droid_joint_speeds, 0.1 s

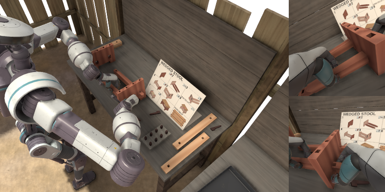R joints 69 70 -93 128 15 -33 103, 509 -161 81, 0 53 -85, 100 0 0, 26, tips 22 25 153, 22 90 154, 8 54 92. L joints 83 39 -105 128 19 -80 107, 508 10 68, 1 -13 -99, -100 -4 -1, 19, tips 16 -38 152, 30 -77 154, 5 -78 154. Torso joints 532. Base. Camera 53 -946 1323, 37 48 -79, 79 -61 0

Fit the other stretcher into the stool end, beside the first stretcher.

[0.02, 0.07, 0.00, 0.00, 0.06, 0.07, -0.06, 0.68, 0.000, 0.000, 0.000, -0.010, 0.001, 0.007, 0.000, 0.000, 0.000, -0.01, 0.03, 0.00, 0.01, -0.01, 0.01, -0.01, 0.97, 0.000, 0.000, 0.000, 0.000, 0.000, 0.000, 0.000, 0.000, 0.000, 0.001, 0.000, 0.000, 0.00]
